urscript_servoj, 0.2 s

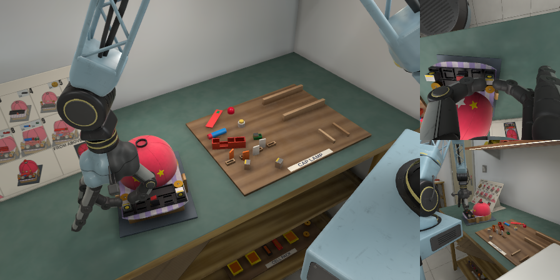R joints -18 37 15 114 -16 32 -16, 576 299 80, -1 0 -100, 49 87 -1, 11, tips 0 -19 158, 30 107 171, 0 15 161, -30 95 176. Torso joints 553. Camera 77 481 656, 56 -52 -64, -71 -70 -6
servoj([-0.3188, 0.6418, 0.2548, 1.9839, -0.2864, 0.5572, -0.2853])
rq_move(237)
set_thumb([0.000, -0.019, 0.158])
set_index([0.030, 0.107, 0.171])
set_middle([0.000, 0.015, 0.161])
set_ring([-0.030, 0.095, 0.176])
set_torso([0.553])

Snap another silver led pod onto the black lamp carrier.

servoj([-0.3227, 0.6532, 0.2503, 1.9820, -0.2901, 0.5483, -0.2822])
rq_move(255)
set_thumb([0.000, -0.001, 0.147])
set_index([0.030, 0.110, 0.170])
set_middle([0.000, -0.012, 0.144])
set_ring([-0.030, 0.096, 0.176])
